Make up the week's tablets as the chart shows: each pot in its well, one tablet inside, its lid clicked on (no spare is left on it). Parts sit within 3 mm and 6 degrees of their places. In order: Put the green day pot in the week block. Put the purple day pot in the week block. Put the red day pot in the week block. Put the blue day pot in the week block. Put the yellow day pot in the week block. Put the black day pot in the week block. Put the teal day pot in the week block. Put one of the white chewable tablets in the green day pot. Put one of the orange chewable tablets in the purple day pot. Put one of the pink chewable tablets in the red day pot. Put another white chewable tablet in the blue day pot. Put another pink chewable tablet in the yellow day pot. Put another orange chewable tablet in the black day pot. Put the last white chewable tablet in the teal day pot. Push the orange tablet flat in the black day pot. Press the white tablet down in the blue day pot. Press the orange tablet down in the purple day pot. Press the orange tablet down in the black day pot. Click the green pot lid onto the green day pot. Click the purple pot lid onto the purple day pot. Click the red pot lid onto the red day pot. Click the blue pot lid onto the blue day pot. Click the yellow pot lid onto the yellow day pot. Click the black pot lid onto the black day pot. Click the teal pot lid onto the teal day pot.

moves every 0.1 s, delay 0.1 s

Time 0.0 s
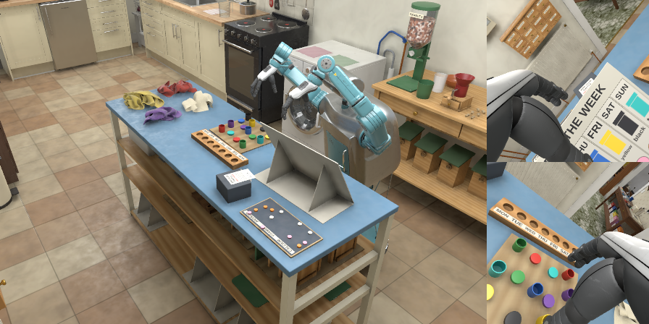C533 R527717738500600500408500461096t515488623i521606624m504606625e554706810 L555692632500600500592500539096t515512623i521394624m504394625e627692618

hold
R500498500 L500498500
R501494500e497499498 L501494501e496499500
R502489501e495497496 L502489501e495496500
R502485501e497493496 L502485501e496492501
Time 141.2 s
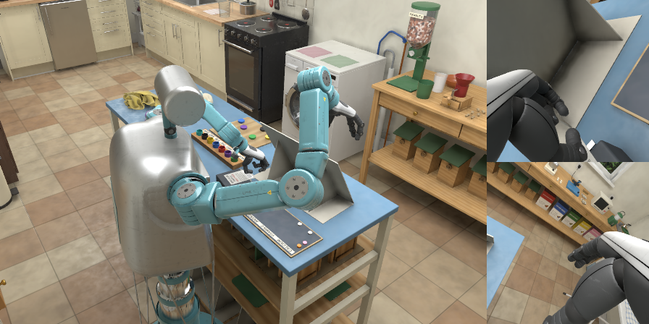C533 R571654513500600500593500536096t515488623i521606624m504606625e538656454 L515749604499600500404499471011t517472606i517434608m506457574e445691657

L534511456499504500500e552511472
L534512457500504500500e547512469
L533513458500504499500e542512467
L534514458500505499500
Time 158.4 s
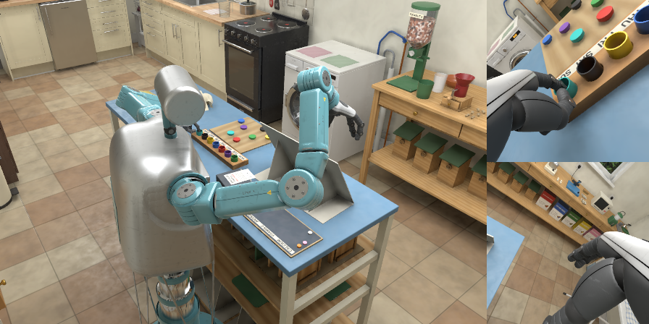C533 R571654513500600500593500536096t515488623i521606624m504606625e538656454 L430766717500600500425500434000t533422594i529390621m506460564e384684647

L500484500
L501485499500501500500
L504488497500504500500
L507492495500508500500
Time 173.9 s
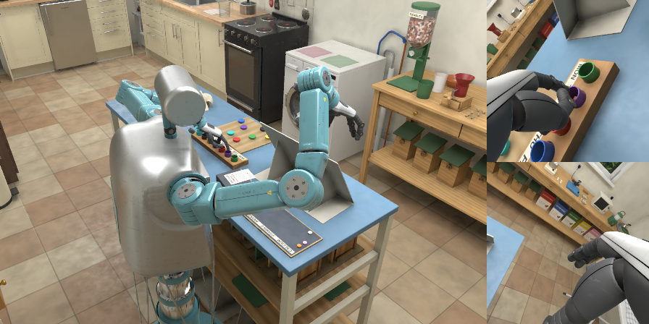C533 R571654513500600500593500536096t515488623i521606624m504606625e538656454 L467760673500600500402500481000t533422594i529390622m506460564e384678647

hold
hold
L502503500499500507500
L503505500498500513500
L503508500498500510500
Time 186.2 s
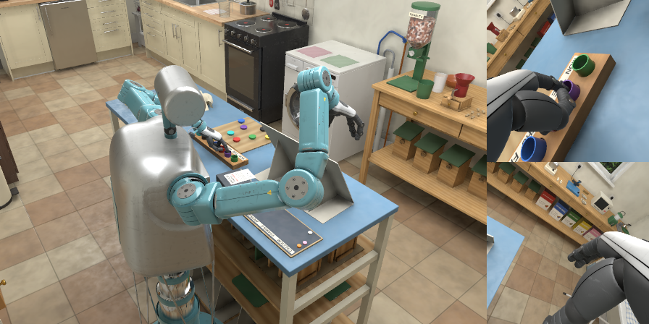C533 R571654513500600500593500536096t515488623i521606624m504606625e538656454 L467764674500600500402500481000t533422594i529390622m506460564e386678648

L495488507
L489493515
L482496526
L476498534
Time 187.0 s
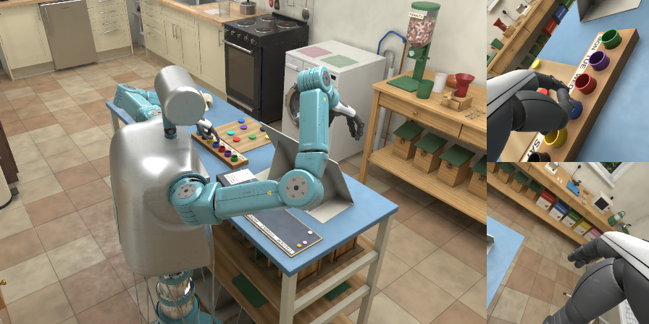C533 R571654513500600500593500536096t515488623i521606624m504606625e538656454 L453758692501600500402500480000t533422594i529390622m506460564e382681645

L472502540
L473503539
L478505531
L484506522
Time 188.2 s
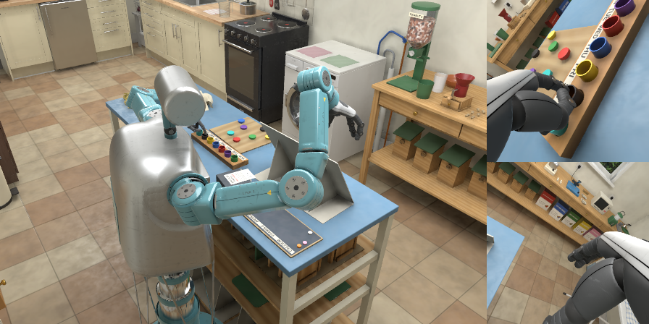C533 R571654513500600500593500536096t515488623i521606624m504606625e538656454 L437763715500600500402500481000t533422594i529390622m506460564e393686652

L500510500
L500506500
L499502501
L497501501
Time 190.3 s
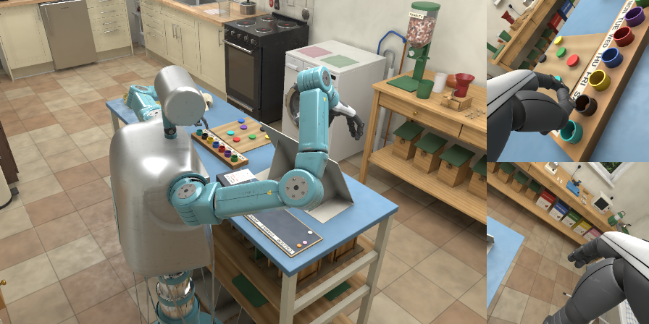C533 R571654513500600500593500536096t515488623i521606624m504606625e538656454 L440753717500600500402500481000t533422594i529390621m506460564e392685652

L522474508
L517480506
L511487505
L506494503
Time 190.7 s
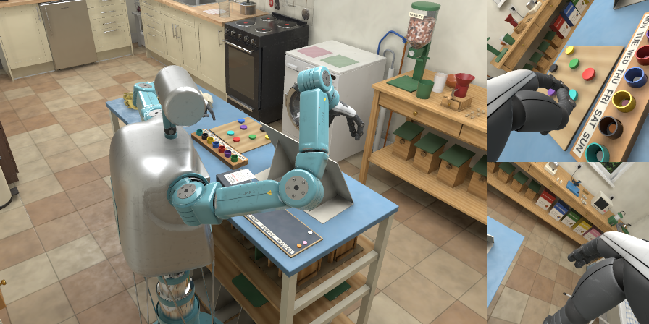C533 R571654513500600500593500536096t515488623i521606624m504606625e538656454 L448743720500600500402500481000t533422594i529390621m506460564e398683654

hold
hold
hold
B499502498
B495508493
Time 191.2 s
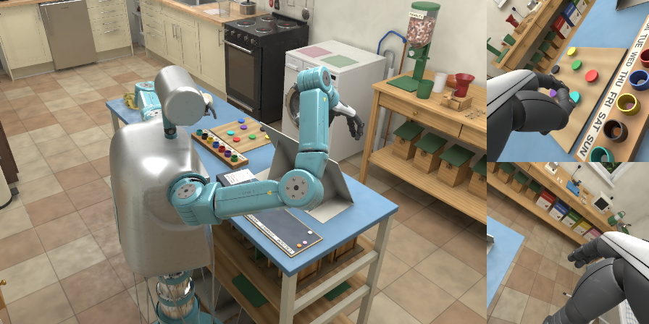C533 R571654513500600500593500536096t515488623i521606624m504606625e538656454 L450742721500600500402500481000t533422594i529390621m506460564e399683655

B490516486
B484525478
L498501501 B480533471
B476540465
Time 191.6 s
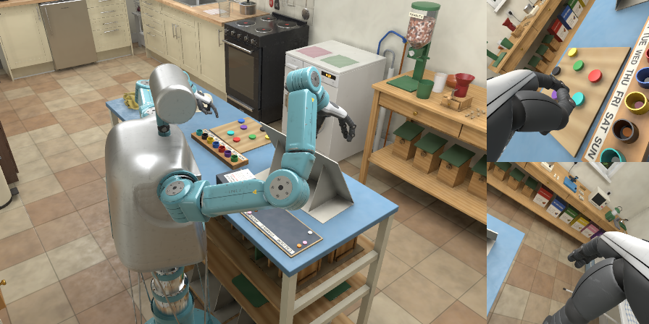C533 R562654512500600500595500531096t515488623i521606624m504606625e529656454 L452742726500600500401500486000t533422594i529390621m506460564e398683661

B473545460
B470550456
B469554453
B468556451
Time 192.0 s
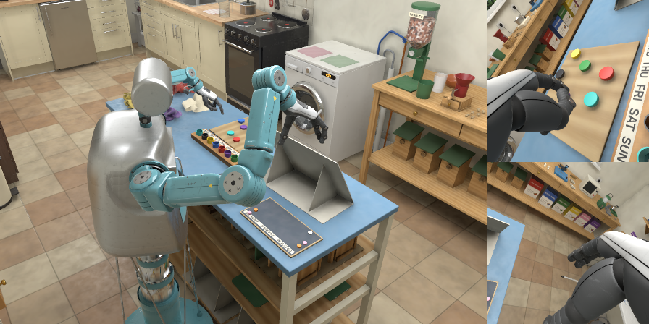C533 R541654511500600500598500518096t515488623i521606624m504606625e502656458 L459742738500600500400500499000t533422594i529390621m506460564e397683679

B467557450
B467557450
B468555452
B470551455
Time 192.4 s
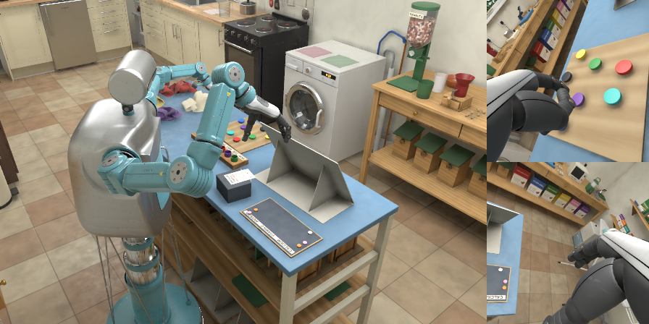C533 R515653515500600500600500503096t515488623i521606624m504606625e469656468 L470742751500600500401500514000t533422594i529390621m506460564e400683702

B473546459
B476541464
B479535469
B483527475
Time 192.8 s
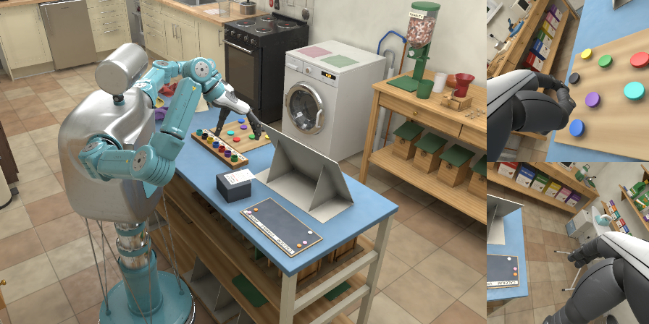C533 R496653520500600500600500491096t515488623i521606624m504606625e443656480 L479743760500600500403500526000t533422594i529390621m506460564e404683721

B488519483
B493511491
hold
hold
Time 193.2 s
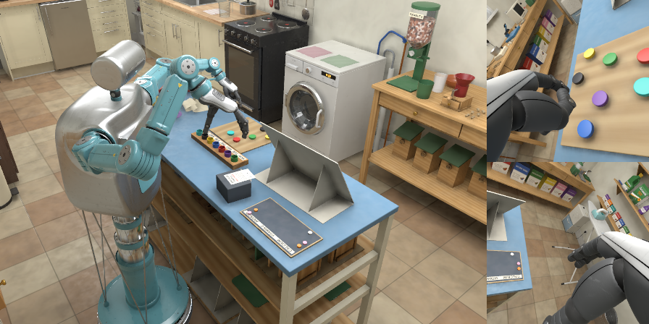C533 R489653523500600500599500486096t515488623i521606624m504606625e432656486 L483743763500600500405500531000t533422594i529390621m506460564e407683730

hold
hold
hold
hold
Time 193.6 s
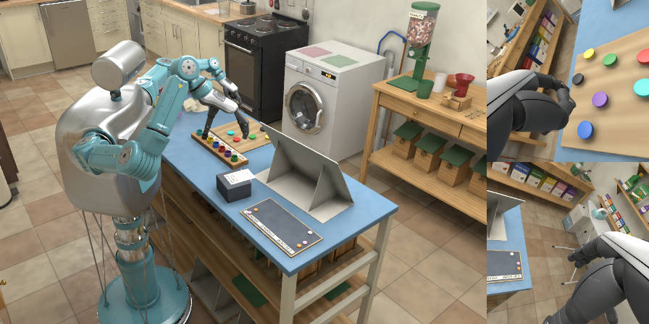C533 R489654523500600500599500486096t515488623i521606624m504606625e432656486 L483742763500600500405500530000t533422594i529390621m506460564e407683729

hold
hold
Lt500504505i499500500m500500502
Lt498524522i498501502m499500520
Lt492552531i496503502m499481548
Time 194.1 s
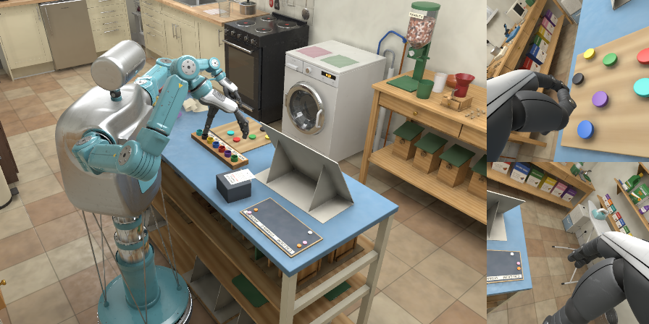C533 R489654523500600500599500486096t515488623i521606624m504606625e432656486 L483743763500600500405500530000t533424597i528390621m506460566e407683730

Lt486575524i496504503m500451556
Lt486566509m501440540
Lt489543498m501456514
Lm501474501
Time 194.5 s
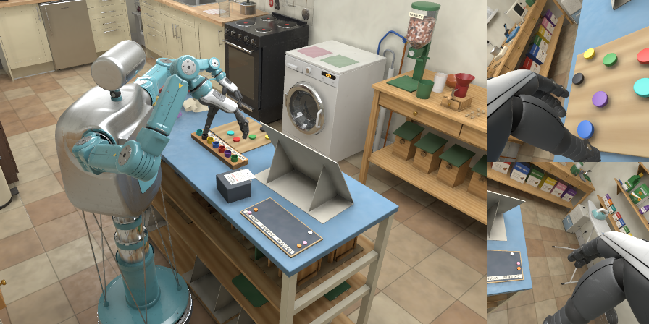C533 R489654523500600500599500486096t515488623i521606624m504606625e432656486 L483743763500600500405500530082t519500626i524394624m505411627e407683730

Lt498508498
hold
hold
L503502496500499500500t500494501i500510501m500505499
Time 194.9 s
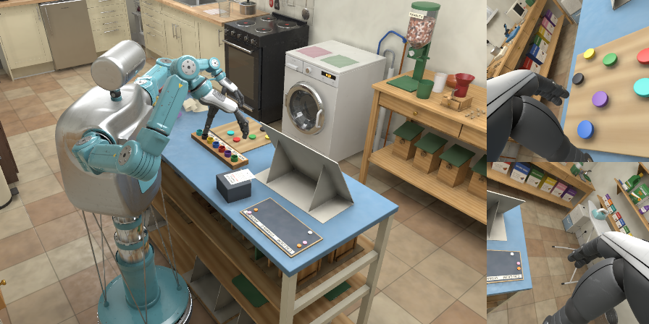C533 R489654523500600500599500486096t515488623i521606624m504606625e432656486 L483743763500600500405500530096t516512623i524394624m506394626e407683730

L507505490500498500500t499489501i500516501m500511499
L511508483500496500500t499485501i500515501m500511500
L515510477500494500500t500487500i500512500m500512500
L519512472500493500500t500488500i500513500m500512500
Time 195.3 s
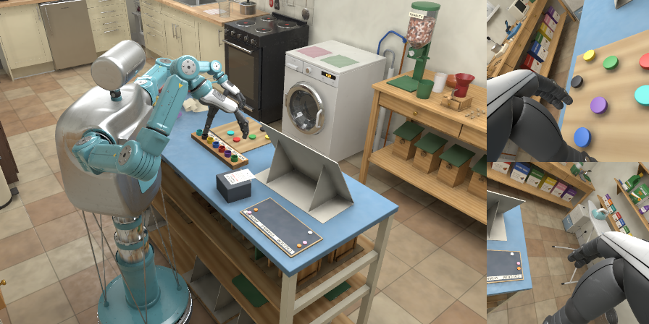C533 R489654523500600500599500486096t515488623i521606624m504606625e432656486 L487745758500600500404500526076t515499624i524410625m506405625e406683730

L521514469500493500500t500488500i500511500m500512500
L521515467500493500500t500494500i500505500m500512500
L521515467500493500500t500496500i500503500m500505500
L521515468500493499500t500497500i500501500m500505500
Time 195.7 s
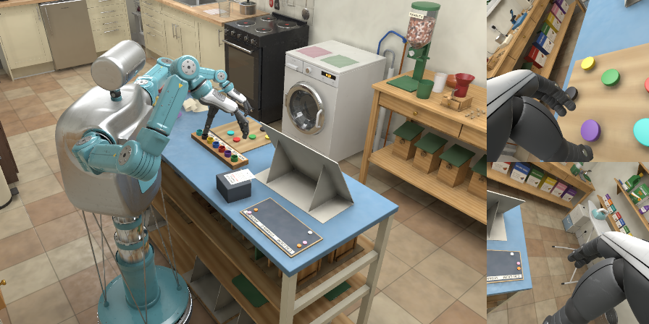C533 R489654523500600500599500486096t515488623i521606624m504606625e432656486 L496751745499600500401499516052t515487624i524422625m506420625e407683730

L522515469500493499500t500497500
L521515468500492500500i500502500
L521515468500492500500i500501500
L519514471500493500500t500499500
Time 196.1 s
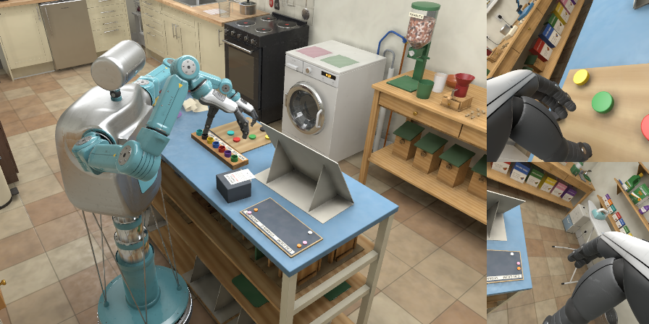C533 R489654523500600500599500486096t515488623i521606624m504606625e432656486 L505758731500600500400500505046t515485624i524423625m506423625e414684728

L516512476499495500500i500499500
L511509483499496499500
L507506490500497499500
L504503495
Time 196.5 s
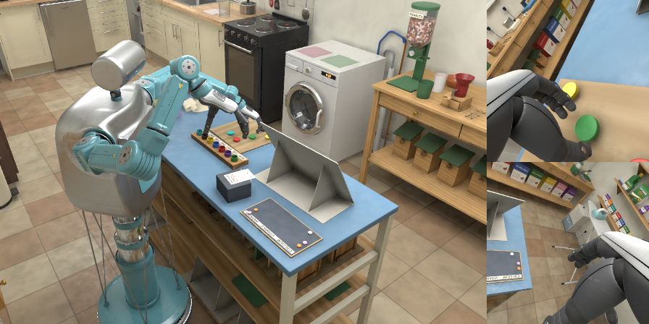C533 R489654523500600500599500486096t515488623i521606624m504606625e432656486 L511762722500600500400500498046t515484624i524423625m506423625e421685726

hold
hold
hold
L499506501
L499512501
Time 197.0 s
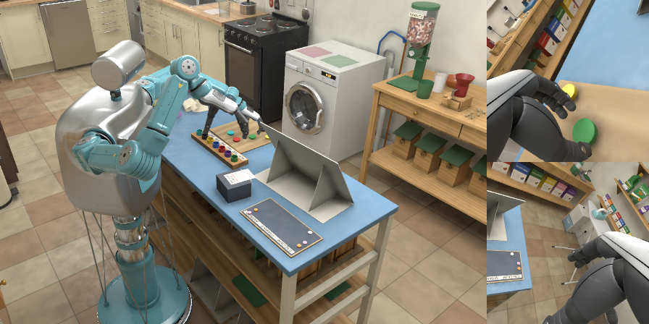C533 R489654523500600500599500486096t515488623i521606624m504606625e432656486 L512763721500600500400500497046t515484624i524423625m506423625e422685726

L499514501
L500511501t500497500i500503500m500503500
L500508500t500492500i500508500m500508500
L500504499t500488500i500512500m500512500
